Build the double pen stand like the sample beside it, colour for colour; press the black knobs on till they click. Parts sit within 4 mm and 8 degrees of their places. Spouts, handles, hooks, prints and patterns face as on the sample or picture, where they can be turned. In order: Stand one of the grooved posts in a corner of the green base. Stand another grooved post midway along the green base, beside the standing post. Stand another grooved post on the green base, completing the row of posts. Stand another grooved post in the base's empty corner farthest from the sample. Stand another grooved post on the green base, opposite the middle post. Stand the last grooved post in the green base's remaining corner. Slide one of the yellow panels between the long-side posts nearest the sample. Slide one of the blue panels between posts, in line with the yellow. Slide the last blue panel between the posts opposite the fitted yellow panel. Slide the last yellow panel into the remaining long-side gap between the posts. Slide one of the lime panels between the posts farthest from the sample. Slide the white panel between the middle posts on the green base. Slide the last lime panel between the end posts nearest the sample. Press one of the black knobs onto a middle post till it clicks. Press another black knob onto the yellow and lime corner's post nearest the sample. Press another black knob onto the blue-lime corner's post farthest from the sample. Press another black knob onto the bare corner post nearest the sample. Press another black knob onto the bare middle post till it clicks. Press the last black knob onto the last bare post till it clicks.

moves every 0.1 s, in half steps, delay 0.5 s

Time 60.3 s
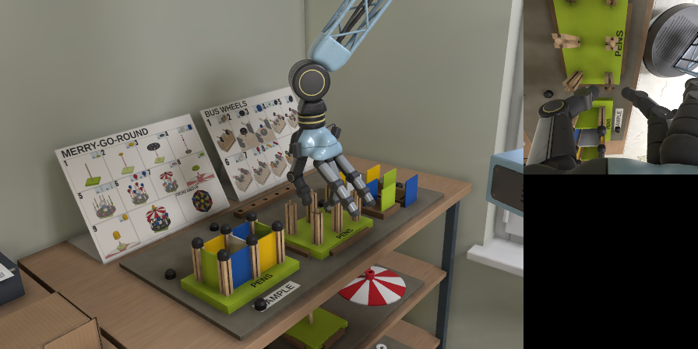C521 R522620519505600496572494430038t500468676i530622659m500529678r470622660e598466522

R512500538t500501500m500499500
R521500575t500505500m500495500
R530500602
R532500603t500505500m500495500
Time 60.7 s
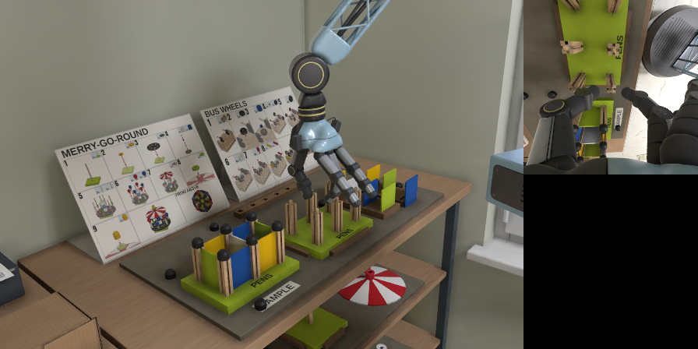C521 R523617521506600495572492430037t500468676i530624657m500529678r470624657e600466523

R530500602500500500500t500505500m500495500
R530500604t500505500m500495500
R531500606500500498500t500503499m500494498
R532500603t500512496i500495504m500481493r500495504
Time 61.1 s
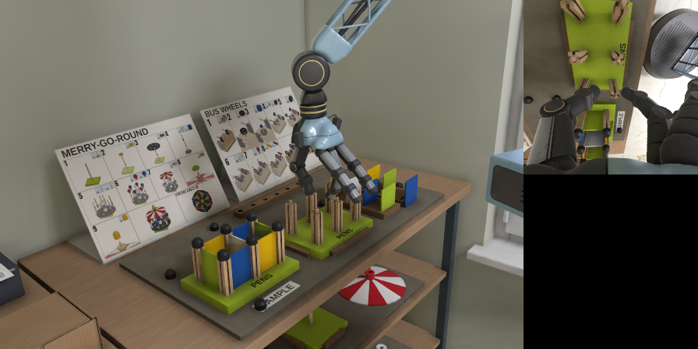C521 R525617529506600495572493431035t500470676i530624657m500528678r470624657e604467526

R532500603t500501500i500501500m500499500r500501500
R530500602500500500500t500506499i500498502m500492498r500498502
R529500600t500496502i500503498m500509503r500503498
R528502594m500507502
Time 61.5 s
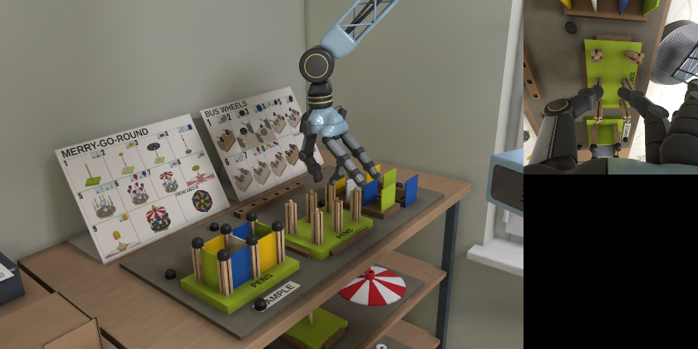C521 R531617550506600494572492431022t500476676i530624657m500521678r470624657e612472533

R525504582
R520508569
R515524550
R508540531
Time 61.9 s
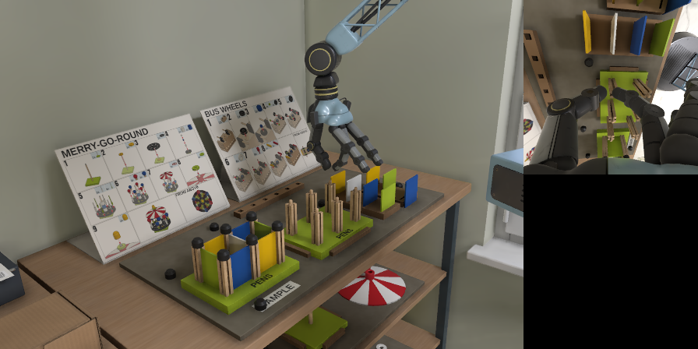C521 R538617571507600493572491431008t500481674i530623658m500513676r470623658e618478539

R504542516
R501530506
R500514502
R500506500
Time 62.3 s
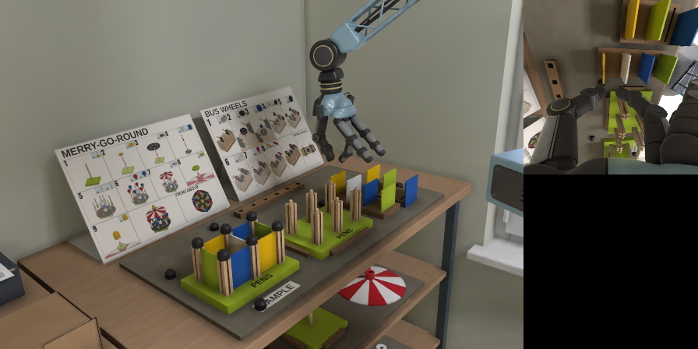C521 R543618589507600493572490431017t500479676i530625657m500519678r470624658e622485544

hold
hold
hold
R502518501t500503500m500497500
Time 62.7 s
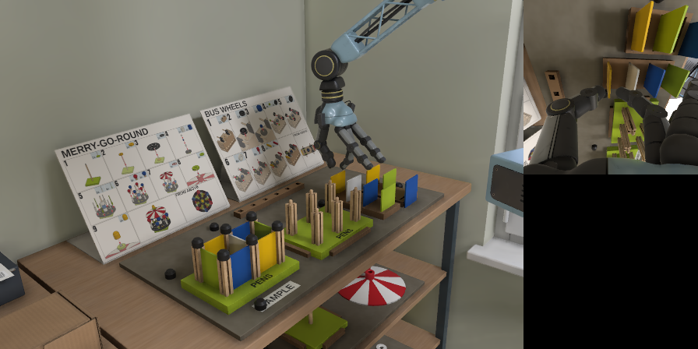C521 R544625593506600493572491431018t500478676i530625657m500519678r470624658e621491547

R502536501500502500500t500505500m500496500
R502544501m500496500
R500536502t500505500m500496500
R500524498t500505500m500496500
R500512498t500505500m500496500
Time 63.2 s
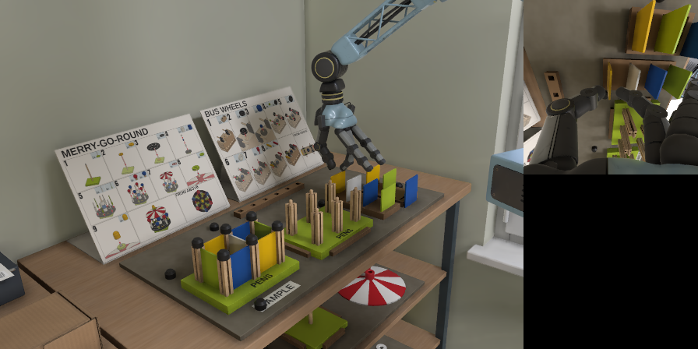C521 R544626593506600494572491431018t500478676i530625657m500519678r470624658e621492547

R500504500t500505500m500496500
Rt500505500m500496500
Rt500505497i500499501m500491496
Rt500517491i500496503m500472485r500497502
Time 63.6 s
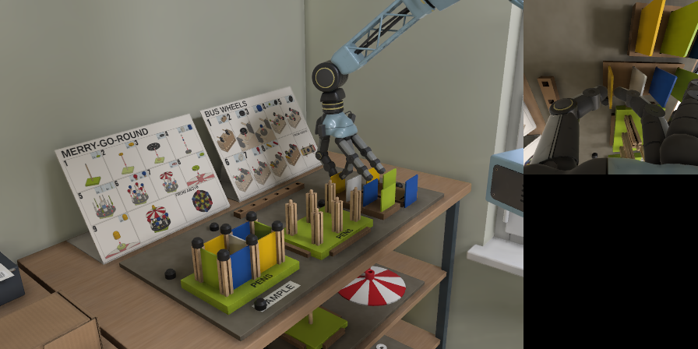C521 R545633594507600493571491430009t500483676i530625657m500515678r470624658e620496549

Rt500528483i500493506m500457470r500494505
Rt500531481i500493506m500454466r500491507
Ri500505495m500454467r500507494
Rr500507494
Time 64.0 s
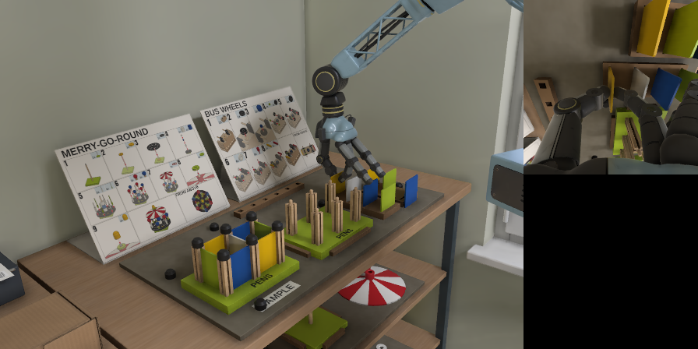C521 R545635594506600494571491430001t500488676i530625657m500512678r470624658e619497549

R500500500500500500500r500507494
Rt500529482r500507493
hold
Rr500503497
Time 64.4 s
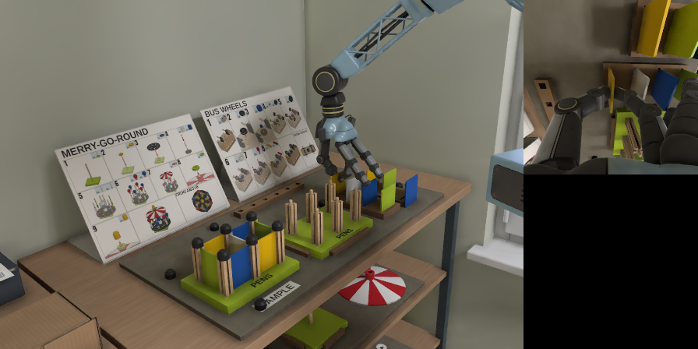C521 R545635594507600494571491430000t500490674i530619662m500510677r470616665e619497549

hold
hold
hold
hold
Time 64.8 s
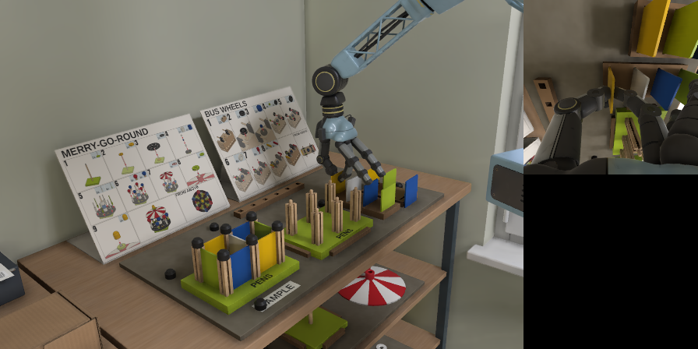C521 R545635594507600493571491430000t500490674i530625656m500510677r470623658e619497549

R500482500
R500460500
R500426498
R496404493
R489394480
R482400461
R468418438
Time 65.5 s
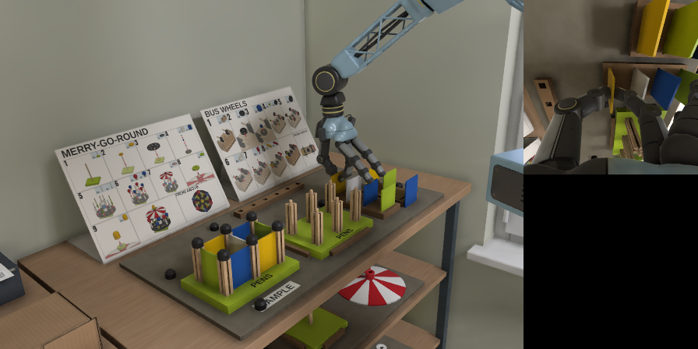C521 R545635593507600493571491430000t500490674i530626655m500510677r470626655e619497549

R459438420
R452466407e479464472
R449484404
R448498402
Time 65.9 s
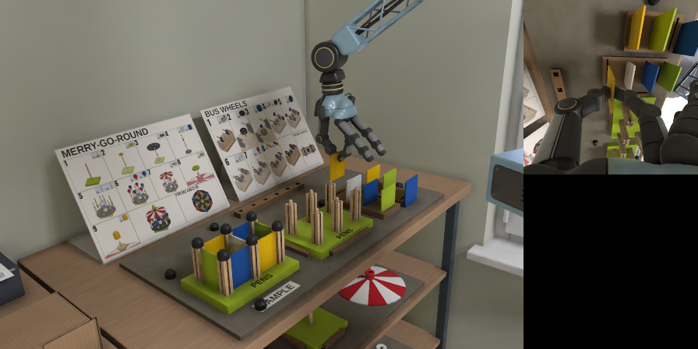C521 R544616592506600494571491430000t500490674i530626655m500510677r470626655e622485544

R448500400
R450500399
R453500405
R458500416
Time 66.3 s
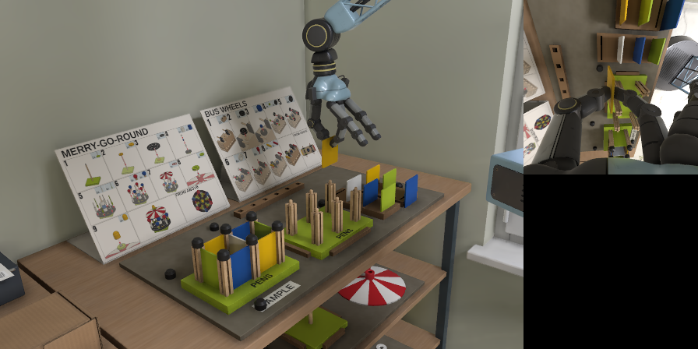C521 R537604579506600494571491430000t500490674i530626655m500510677r470626655e620474537

R463498429
R475498449
R483500467
R492506484
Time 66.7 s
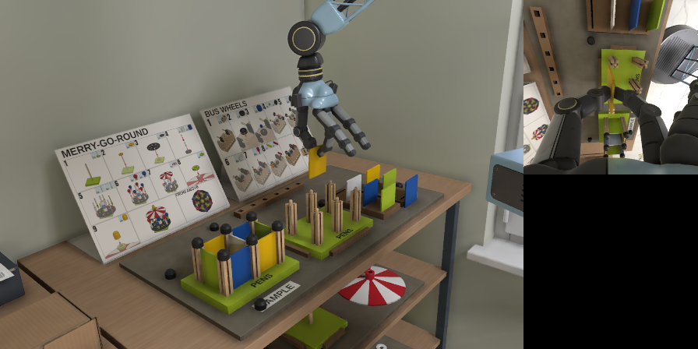C521 R525603556507600494571491430000t500490674i530626655m500510677r470626655e612469531

R496510493
R500512500
R500510502
R500506500
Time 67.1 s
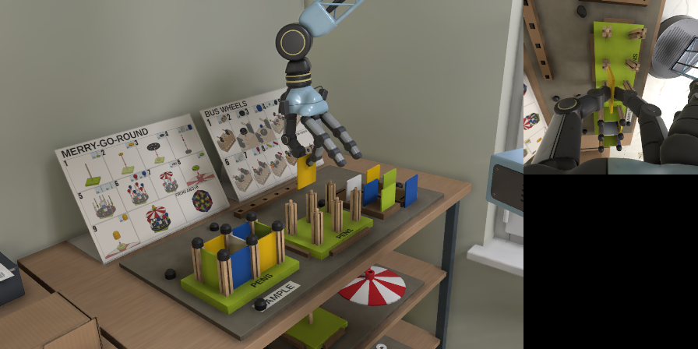C521 R518603541507600494571491430000t500490674i530626655m500510677r470626655e606467527

R500502500
hold
hold
R500500500
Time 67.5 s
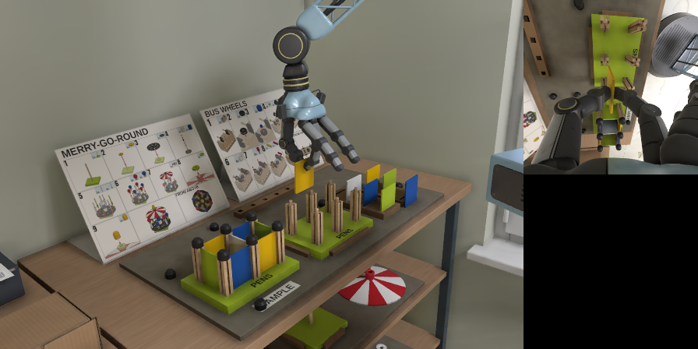C521 R516604539507600494571491430000t500490674i530626655m500510677r470626655e604468527

hold
hold
hold
R491508504496500499500
R484516508493502498500
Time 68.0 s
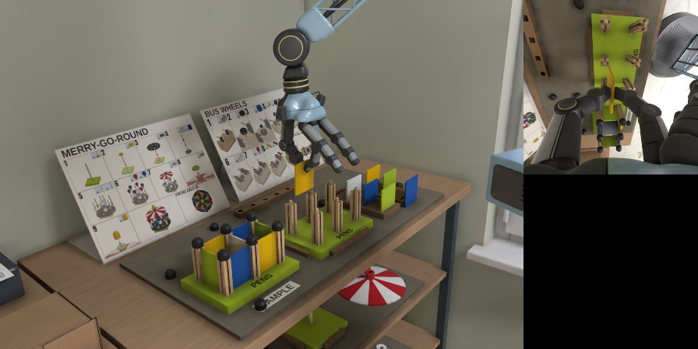C521 R516605539507600493571491430000t500490674i530626655m500510677r470626655e604468527

R485520508
R494516501498500499500
R501510498
R502510500
R500510500
R500510500
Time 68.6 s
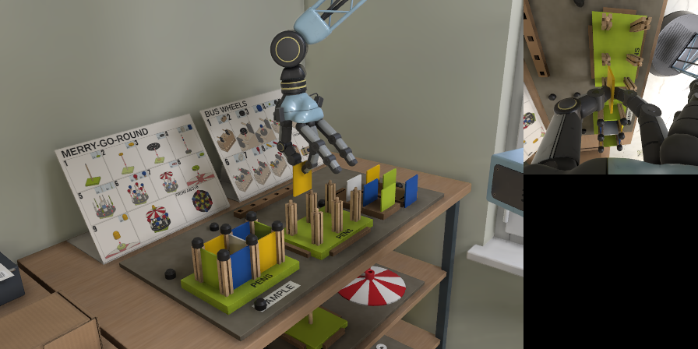C521 R515607540508599491571488430000t500490674i530626655m500510677r470626655e602471529

hold
hold
hold
hold
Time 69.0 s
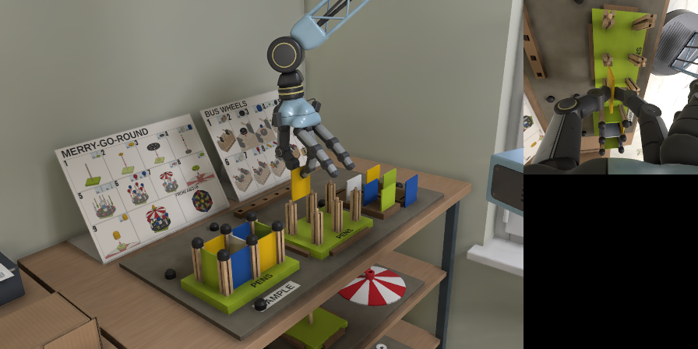C521 R514610540508599490571487430000t500490674i530626655m500510677r470626655e601474530

R500522500
R500548500
R500574500
R500584500
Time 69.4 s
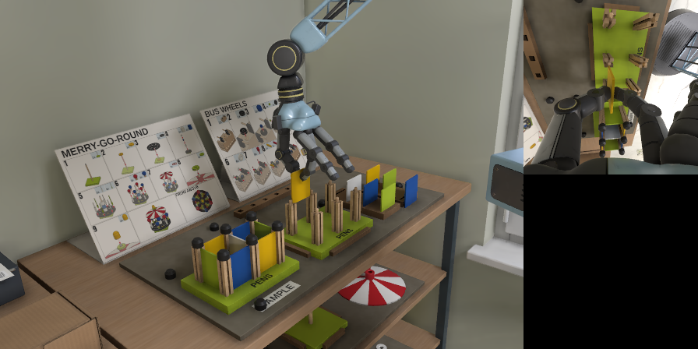C521 R514611540508599490571487430000t500490674i530626655m500510677r470626655e601475530

R501570498
R502546500
R500520500
R500508500
